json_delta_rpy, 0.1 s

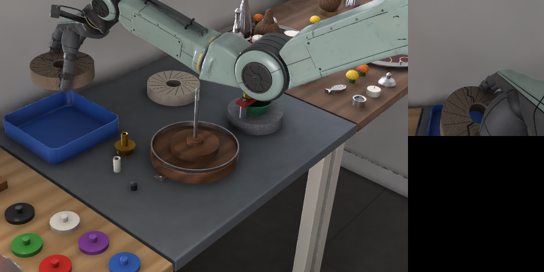R 478 -731 182, 32 -10 -94, -19 -98 3, 115, tips 21 -15 146, 28 135 144, 5 134 146, -17 128 145. Base. Camera 871 519 854, -44 -71 -55, -86 50 4

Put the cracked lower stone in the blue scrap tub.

{"arm": {"position": {"x": 6.3, "y": -5.6, "z": -2.6}, "rotation": {"roll": -0.1, "pitch": 0.2, "yaw": -1.3}}}
